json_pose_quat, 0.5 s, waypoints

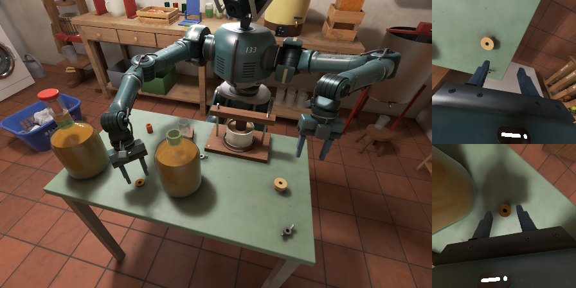R 669 -162 803, 16 23 -96, 83 -55 0, 52. L 463 364 928, 23 5 -97, -21 98 0, 60. Base. Camera 995 253 1400, -68 -26 -69, -37 93 2
{"right": {"position": [0.669, -0.162, 0.803], "rotation": [0.067, -0.872, -0.469, -0.126], "gripper": 0.052}, "left": {"position": [0.463, 0.364, 0.928], "rotation": [0.120, -0.105, 0.987, 0.012], "gripper": 0.060}, "base": [0.000, 0.000, 0.000]}

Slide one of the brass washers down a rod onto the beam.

{"right": {"position": [0.668, -0.163, 0.775], "rotation": [0.072, -0.869, -0.473, -0.127]}, "left": {"position": [0.463, 0.363, 0.928]}, "base": [-0.001, 0.000, 0.000]}
